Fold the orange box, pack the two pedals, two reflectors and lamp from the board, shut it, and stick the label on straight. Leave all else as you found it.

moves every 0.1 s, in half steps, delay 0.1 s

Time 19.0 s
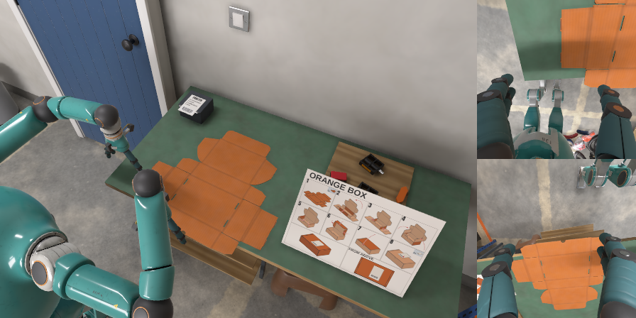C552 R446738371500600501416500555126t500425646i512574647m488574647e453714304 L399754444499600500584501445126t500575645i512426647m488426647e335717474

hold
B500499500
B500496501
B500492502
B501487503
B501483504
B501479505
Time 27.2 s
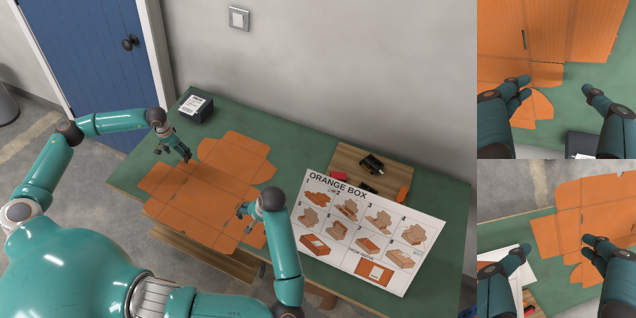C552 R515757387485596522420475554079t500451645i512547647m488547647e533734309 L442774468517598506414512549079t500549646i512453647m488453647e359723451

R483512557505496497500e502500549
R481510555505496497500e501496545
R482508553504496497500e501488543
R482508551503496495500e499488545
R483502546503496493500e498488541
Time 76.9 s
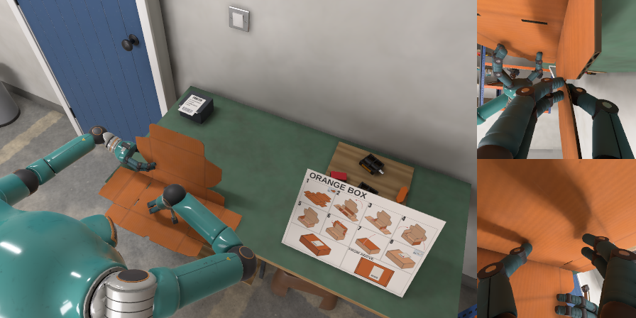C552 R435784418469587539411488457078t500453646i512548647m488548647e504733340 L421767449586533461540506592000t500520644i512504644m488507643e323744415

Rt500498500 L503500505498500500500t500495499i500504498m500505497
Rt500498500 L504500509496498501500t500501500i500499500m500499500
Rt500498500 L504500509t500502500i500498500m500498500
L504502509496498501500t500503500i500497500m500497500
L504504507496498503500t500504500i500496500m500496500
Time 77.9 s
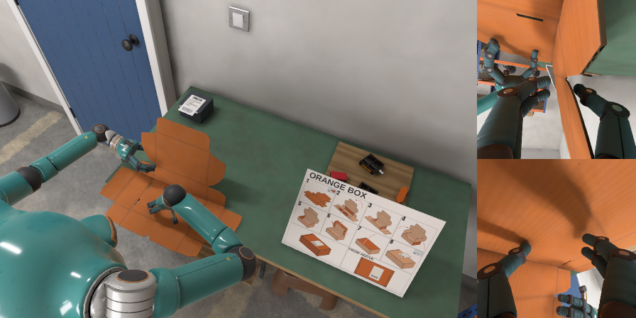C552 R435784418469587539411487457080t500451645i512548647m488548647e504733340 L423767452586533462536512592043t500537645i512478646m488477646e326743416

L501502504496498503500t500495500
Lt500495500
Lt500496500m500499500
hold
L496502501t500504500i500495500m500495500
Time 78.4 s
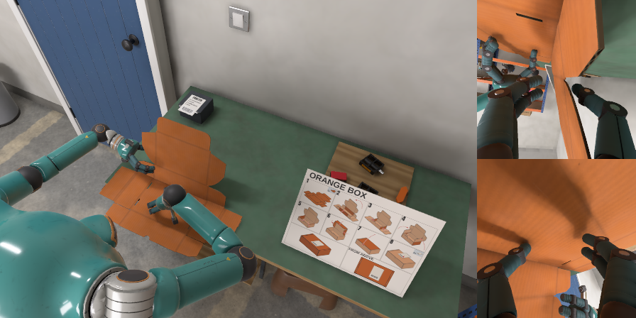C552 R435784418469587539411488457080t500451645i512548647m488548647e504733340 L423767453586533462535515592044t500532645i512471647m488470647e326743417

L468502504507502496500t500513500i500487500m500487500
L439502510513504493500t500512500i500487500
L424502519511504494500
L429500523
R500508498491506498500 L446496495
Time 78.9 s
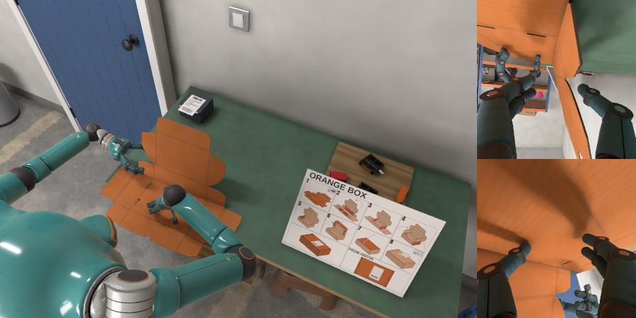C552 R435784418469587539411488457080t500451645i512548647m488548647e504733340 L410768456587532462537507592068t500543646i512458647m488458647e318742415

R498508498487512495500 L461496459
R495508497486514493500 L468496441e444518456
R495504497486516493500 L470494441505502503500e445510458
R500494502486522493500 L474490442529506523500e434482477
R510484508486526493500 L480490443553512542500
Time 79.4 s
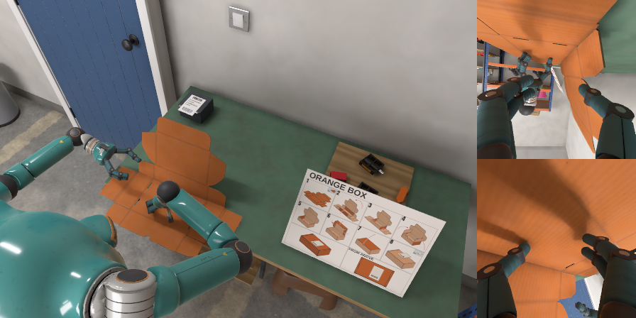C552 R435784418479592533406490468081t500450645i512548647m488548647e500732346 L400767444585536463538505592069t500544645i512457647m488458647e302742407

R520480510488528492500t500501500 L489498435560514555500
R528486509491530494500 L497512423556512562500e474438534
R536492505491530494500 L514526407543506569500e526464546
R541496502491528496500 L530536396532496569500e585500554
R544498503491526496500 L550532396528484558500e626532546
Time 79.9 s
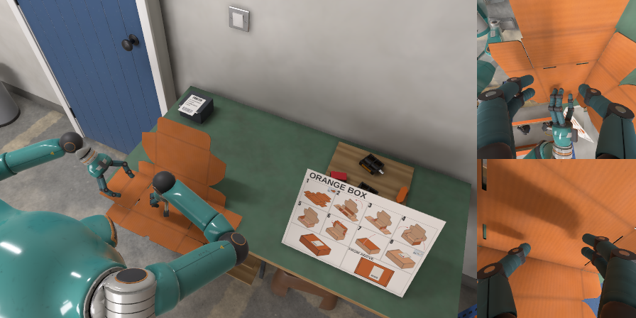C552 R442780419493596528400494495080t500450645i512548647m488548647e499730350 L398771423546588486551487585069t500544645i512457647m488458647e303731416

R545506501491526496500 L560530394526476540500e642552526
R542500504493524497500 L547528399538476515500e612540510
R539500500493522497500 L525534403548482496500e581532496
R527500501495516497500 L510522431539490490500e549522492
L504508469e522510496
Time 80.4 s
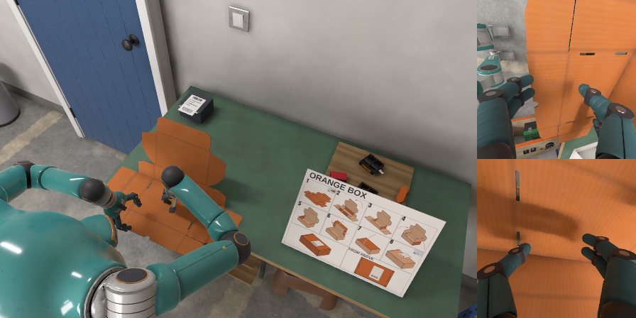C552 R453781420501598522402497517080t500450645i512548647m488548647e500729349 L408780397527593524539466586069t500544645i512457647m488458647e329741418

Le502500500
R500502500
hold
L500502500500500500500
R500504500 L500506500
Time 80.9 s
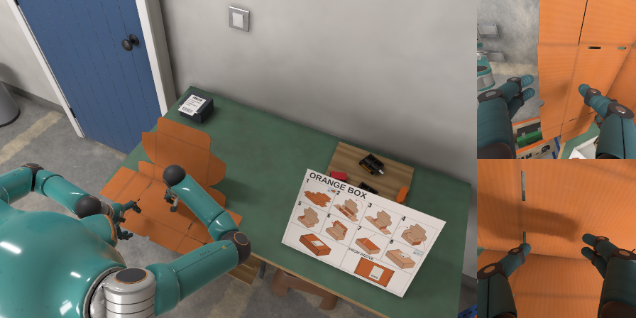C552 R454781420501598521402497519080t500450645i512548647m488548647e500728349 L408780396528592528537463585069t500544645i512457647m488458647e329741418

R500510500 L498520500502500498500
R500516500 L498534500504500497500
R500520500 L501538504506500499500
R500520502 L506532511
R500520502 L511518522
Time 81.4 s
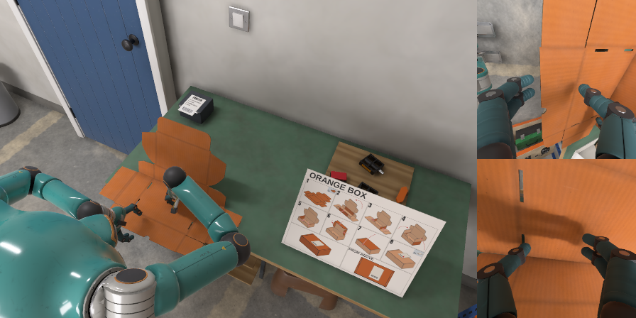C552 R454784420502598521402498518080t500450645i512548647m488548647e499730349 L408787397529591530537460584069t500544645i512457647m488458647e327743416

R500518500 L512500530
R500516500 L514468530494500501500
L515444532489502504500
Rt500501500 L518436539485502507500e523456542
Ri500501501 L524440548485500507500i500502500
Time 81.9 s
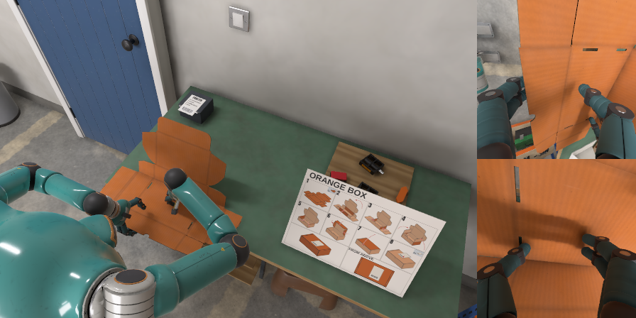C552 R454785421501598522402497519080t500450645i512547646m488548647e499731349 L411781404527593525539465585073t500544645i512455647m488453647e330737422

Ri500502501 L530450557483500508500m500507500
L534462565481500508500i500504500m500508500
Rt500502501 L535480570481500508500i500506500m500509500
L535500570483500508500i500507500m500510500
Ri500502501 L532520569485500507500i500508500
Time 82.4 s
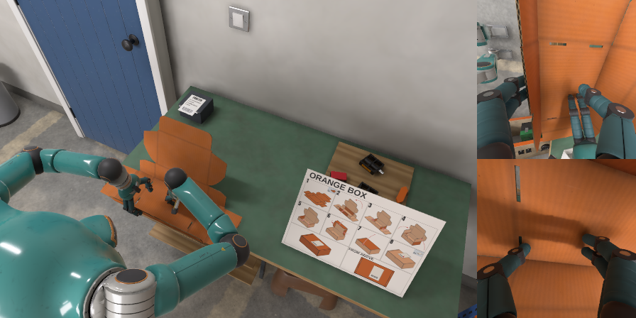C552 R454785421501598522402497519080t500450645i512547646m488548647e499731349 L419773418520598509542483589073t500544646i512453646m488453647e336728428

R499514494498498500500 L528528558489500504500m500509499
Ri500502501 L515518536494500501500i500507500
L507506515i500507500
R499516496t500502500 Li500507500
Lm500505500
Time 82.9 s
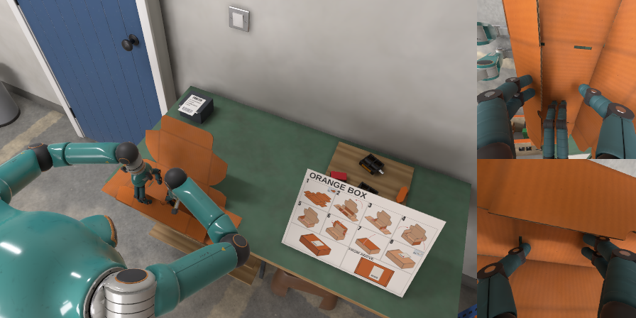C552 R454785421501598522402497519081t500450646i512548647m488548647e499731349 L423777427517599502542491590070t500544646i512456647m488459646e340728429

Li500508500
Rt500503500 Lm500504501
hold
Lm500503501
hold
Lm500502500
Ri500500501 Li500508500
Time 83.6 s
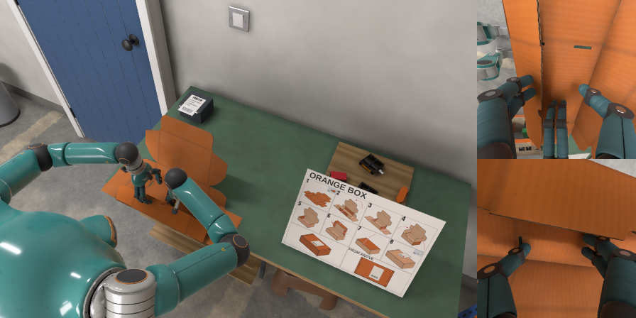C552 R454785421500598522402496519081t500450645i512549647m488548647e499731349 L423776427517599502542491590069t500544646i512457647m488458647e340728429

Lm500501500
Rt500503500
hold
hold
Rt500504500 Lm500500499
Li500508499
hold
Rt500504501 Lm500499500
Ri500499500
Li500509500
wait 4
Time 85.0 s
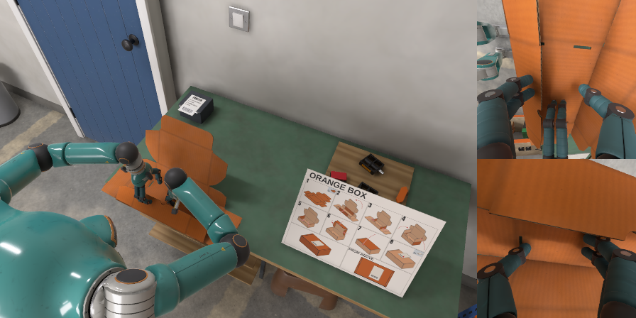C552 R454785421501598522402497519080t500451646i512549646m488548647e499731349 L423776427517599502542491590070t500544646i512456647m488458646e340728429

Ri500498501
hold
Li500510500
Rt500504500
Ri500498501
L498498498504502499500t500506500i500504500m500494500
L486482480509504496500t500514500i500493501m500485500
L481474465506506499500t500514500i500489501m500485500
Ri500497501 L490488471488506511500i500487500
L505506483468504521500i500490500m500496500
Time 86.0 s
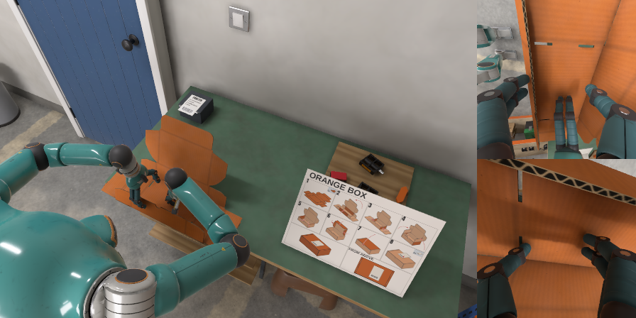C552 R454785421501598522402496519080t500451645i512548647m488548647e499731349 L420773421515599501546492589095t500557646i512447648m488443647e339727429

Rt500504500 L512516487459504527500i500493499
L513518485460504526500t500501500i500496499
L511524482469502521500i500499499
Ri500497501 L511528482480502512500i500501500
L510528488491500506500i500502500
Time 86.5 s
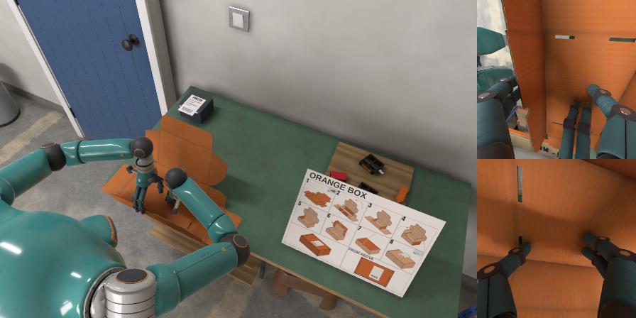C552 R454785421500598522402496519080t500451645i512549647m488548647e499731349 L423778416495596471546528584101t500559646i512440647m488442647e351727428

L509526494498500502500
L507526496
Rt500504501 L507522496
L505518497
hold
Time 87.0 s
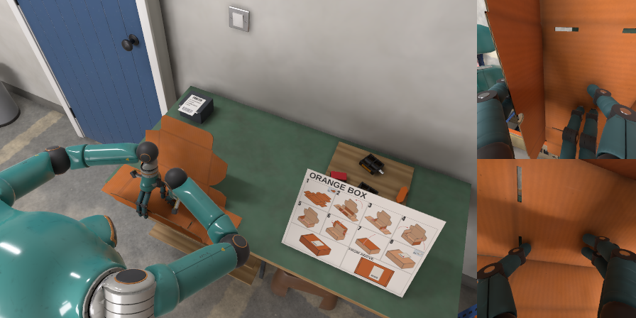C552 R454785421501598522402496519080t500451646i512548647m488548647e499731349 L424782416495596472545527585099t500557645i512441646m488442647e353729427

Lt500503500i500502500
hold
R503502493498494498500t500499500i500503500m500505500
R513458483500482500500t500498500i500504500 Lt500504500m500501500
R523416475504464499500t500496500i500505500e551448479 Lt500505500
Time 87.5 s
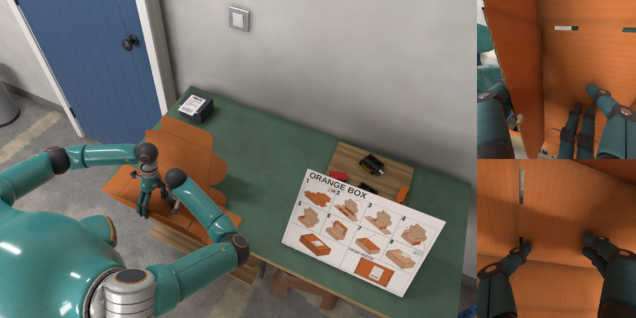C552 R455782419500598521401497513082t500451646i512550647m488551647e501729348 L425782416496596473545526585097t500557645i512442646m488442647e353729427

R530402467508440500500t500496500m500502500
R528420460510424500500t500496500 Lt500506500i500501501
R523440452514418497500
R512456451518416496500 Lt500507500
R500474451522418496500
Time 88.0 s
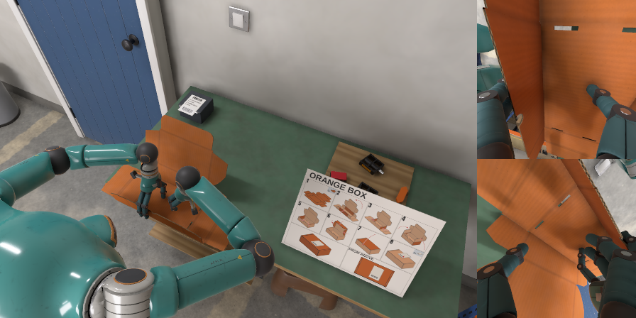C552 R460762408485595528414502449090t500446646i512553647m488552647e517715334 L425782415495596473545526585098t500557646i512442647m488442646e353729427

R494488450525420493500 Lt500508500
R490496449527420492500
R488496449527420494500
R488496451527420494500e522472436 Lt500509499
R490504453527422494500e517472441
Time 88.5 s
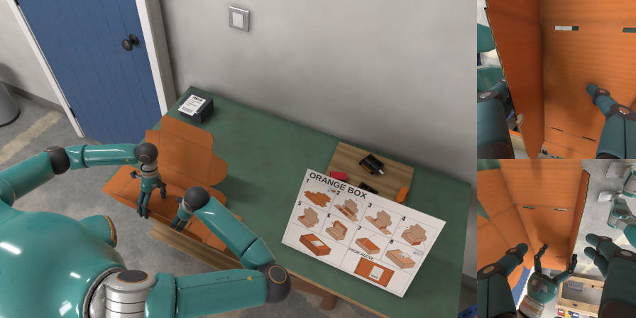C552 R457759394468588535471526408090t500446646i512553647m488552647e524709317 L425782415496596473545526585098t500557646i512442647m488442646e353729427

R497526456527426494500
R507554464522438496500 Lt500510498i500500499
R523586481512466498500
R530594498
R524560505502496500500
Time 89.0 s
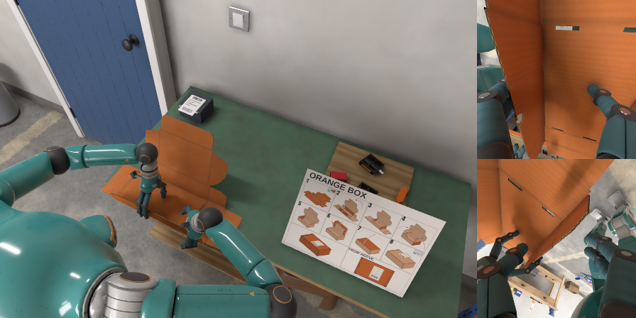C552 R459775386457584532512541409090t500446646i512553647m488552647e524712306 L425782415496596473545526585099t500558646i512443646m488442646e353729426

R517516511504494499500
R521494522510484500500 Lt500510498
R525490534515476501500
R522490536518472500500
R515490534518472500500 L500514500
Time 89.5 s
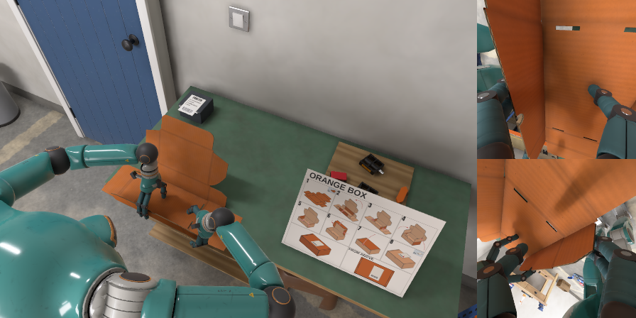C552 R465775392452581533526550417090t500446646i512553647m488552647e524712307 L425782415496596473545526585100t500560645i512442646m488442646e353729426

R509490533518472500500 Lt500509499
R501490536520472498500
R490490543520474496500 Lt500504500
R479492547519474492500i500498500
R466494546520474490500i500497500 Lt500502500
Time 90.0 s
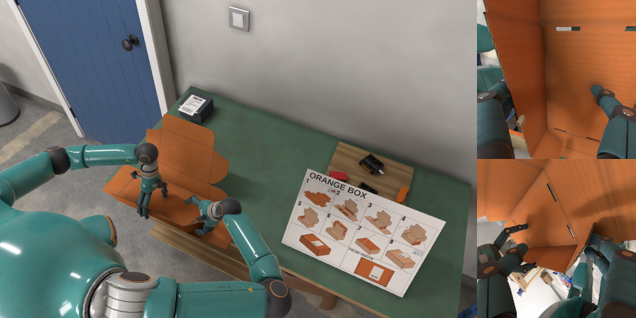C552 R463772402446577534547561436091t500446646i512555647m488552647e522715314 L425782415496596473546526585104t500563645i512442646m488442646e353729426

R455498542514478489500
R443502542498492490500i500497500 Lt500501501
R433506542484504491500i500499500 Lt500500501
R422512528478512490500 Lt500499501
R427512511480512492500i500501500e471504569 Lt500499501
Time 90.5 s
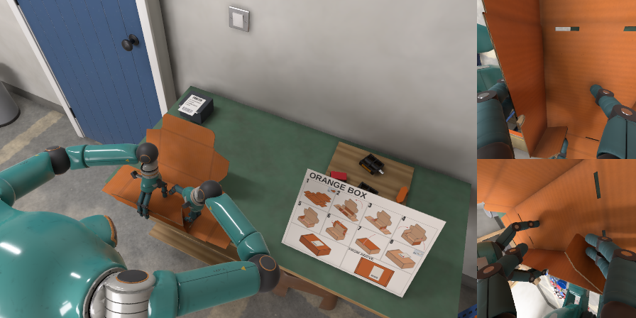C552 R447773412451583527556554437091t500446646i512552647m488555646e515719333 L425782416496596473546525585103t500562645i512442646m488442646e353728427

R457506501489508496500m500497500 Lt500499501i500500501
Lt500498501
Li500500501
Lt500497501
hold
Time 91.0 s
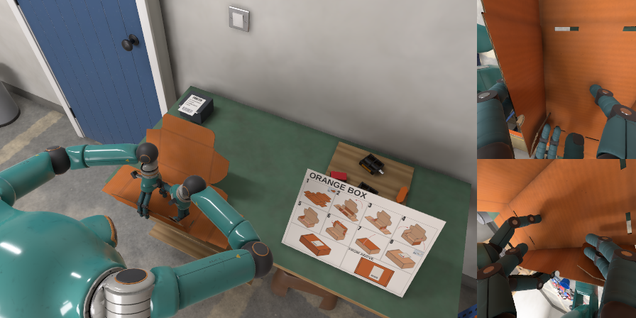C552 R442774412453585525554550433090t500446646i512553647m488552646e513719338 L425782416496596473546525585103t500562645i512441647m488442646e353729427

Lt500496500
Li500502500
Lt500495501m500499500
hold
Rm500501501 Li500502500
Lt500494501
Lm500501500
R513500502502498502500
R547492503511490504500 Lt500493502i500502501
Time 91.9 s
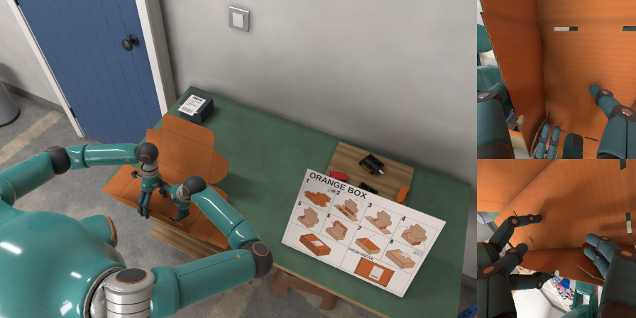C552 R443774412453584525554551433090t500446646i512553647m488552647e514719337 L425782416496596473546525585102t500561645i512442646m488442646e353729427

R581488496520486508500
R595490475519492512500m500501499
R587492458507508515500m500500499
R568484455481532516500 Lt500493501
R555474460458552517500 Lt500492501
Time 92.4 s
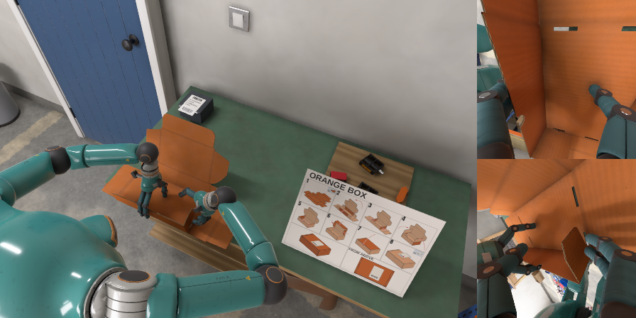C552 R464770405446577532545560434090t500446646i512553647m488553647e522714317 L425782416496596473546525585101t500561645i512442647m488442646e353729427

R550470463448562517500
R549474470448564517500
R544480485451562518500
R540486504451562520500
R536494525451564522500 Lt500492501
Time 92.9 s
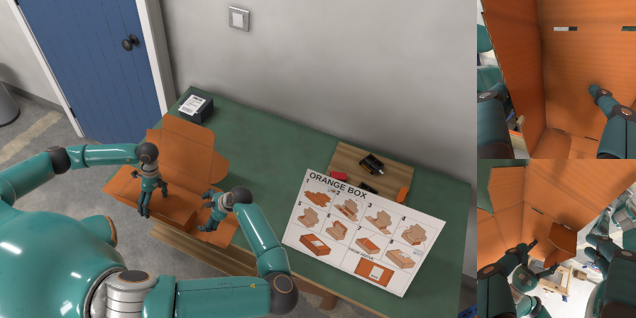C552 R476764399448582526488523404090t500446646i512553647m488553646e525705313 L425782416496596473546525585101t500560645i512442647m488442646e353729427

R533498540454566524500
R530502547456566523500 Lt500491502
R530504549455564521500
R529508553455564521500
R530522557459560521500
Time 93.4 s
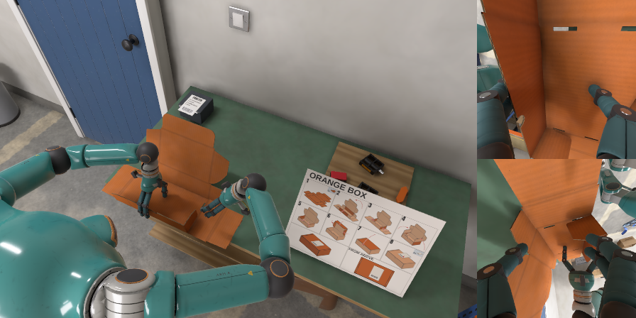C552 R485764411445580524435477428090t500446646i512553647m488553646e523706324 L425782416496596473546525585100t500560646i512442647m488442646e353729427

R532554559472542514500 Li500501500
R519574555486522511500
R482562540502510520500
R453534518510508527500 Lt500491501
R456498486498520521500
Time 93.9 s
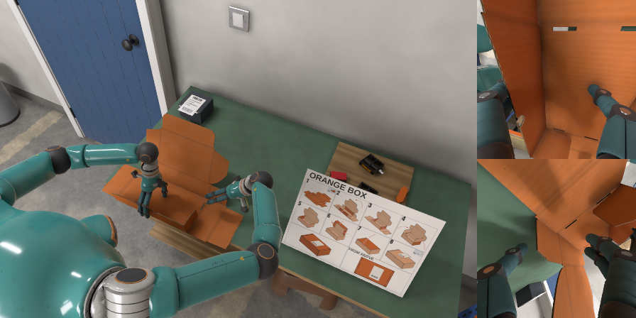C552 R484777423436572528427456447090t500446646i512553647m488553646e516718334 L425782416496596474546525585100t500559646i512442647m488442646e353729427

R468472464482532512500
R467464460472534502500
R452470467468530492500e522440487
R435476481469526480500 Lt500494501i500501500
R423484491476518470500t500502500 Lt500495501
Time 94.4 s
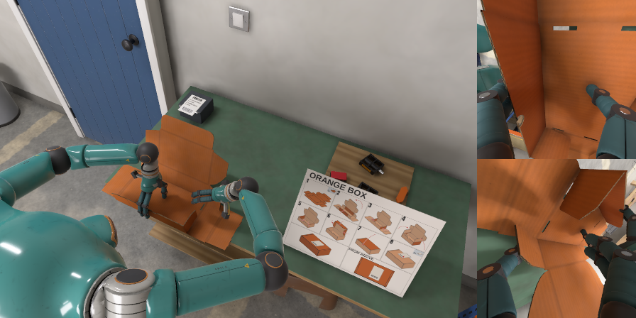C552 R472770415446580528416450480092t500444646i512553647m488553646e521706328 L425782416496596473546526585096t500555646i512442647m488442646e353728426

R417496503485506464500 Lt500497501
R418506517494492460500t500503500 Lt500498501
R426514529500480461500 Lt500499501
R441522539505474464500t500503499
R460528543506468468500 Lt500500501
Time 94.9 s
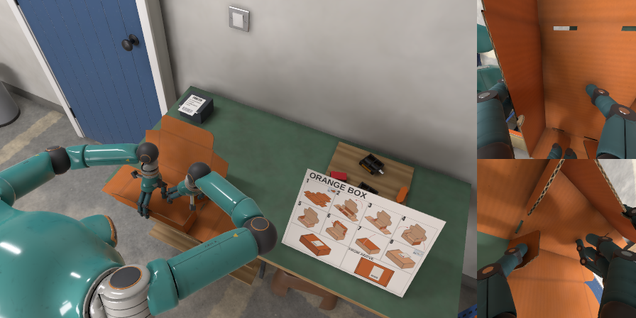C552 R453772420474594521406480474090t500446645i512553647m488553646e512701350 L425782416496596473546526585096t500556646i512442647m488442646e353728426

R477528539505468474500t500502500 Lt500501500
R492518522503482485500
Lt500502500
hold
Rt500499500 Lt500503500
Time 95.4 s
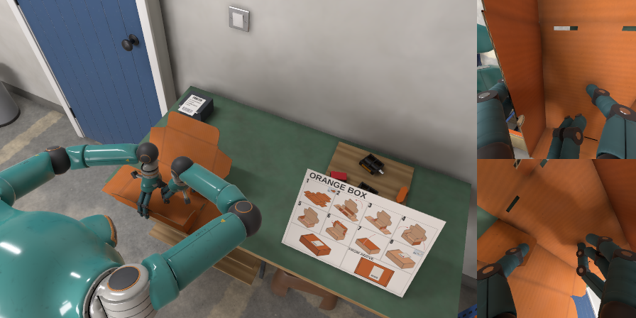C552 R450776425483596521409493460088t500448645i512553647m488553646e506702358 L425782415496596473546526585097t500556646i512442647m488442646e353729426

R500502502 Li500499500
Lt500503500
Rt500498500 Lt500504500
hold
Rt500498500 Lt500505500
